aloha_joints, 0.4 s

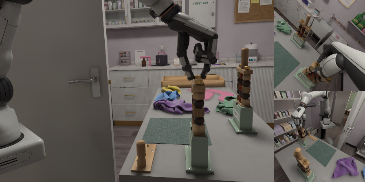R joints 47 18 83 -6 47 -23, 563 -479 1082, 2 -2 -100, 77 -64 3, 8, tips 20 45 177, 23 86 179, 10 64 99, -14 59 88, -30 58 80. Torso joints 465. Base. Camera -71 -904 1187, 65 74 -20, 74 -67 -5
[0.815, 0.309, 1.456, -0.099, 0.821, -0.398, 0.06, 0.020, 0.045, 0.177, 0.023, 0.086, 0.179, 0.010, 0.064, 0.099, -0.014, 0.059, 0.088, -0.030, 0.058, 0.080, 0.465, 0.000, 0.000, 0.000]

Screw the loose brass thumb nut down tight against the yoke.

[0.815, 0.308, 1.457, -0.099, 0.820, -0.396, 0.10, 0.013, 0.042, 0.177, 0.029, 0.089, 0.179, 0.010, 0.064, 0.099, -0.014, 0.059, 0.088, -0.030, 0.058, 0.080, 0.465, 0.000, 0.000, 0.000]
